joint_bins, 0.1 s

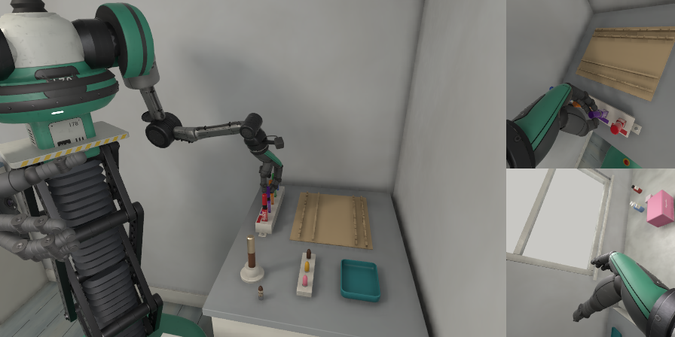R joints 0 0 4 121 36 -40 80, 536 -149 435, 59 79 17, 79 -53 -31, 96, tips 15 -12 123, 21 106 124, 4 106 125, -13 107 122, -28 104 102. L joints -11 13 23 109 -3 -95 66, 309 447 115, -1 -28 -96, -5 -96 28, 13, tips 15 -33 124, 24 -60 126, 6 -61 125, -10 -40 65, -21 -39 59. Torso joints 446. Base. Camera 931 -231 610, -65 64 -42, 71 70 -4

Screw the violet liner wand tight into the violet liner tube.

128 128 128 128 128 128 128 255 128 128 128 128 128 128 128 128 128 128 128 128 128 128 128 121 135 128 130 142 139 104 0 129 120 125 127 132 126 128 132 126 128 128 126 128 128 127 128 128 128 128
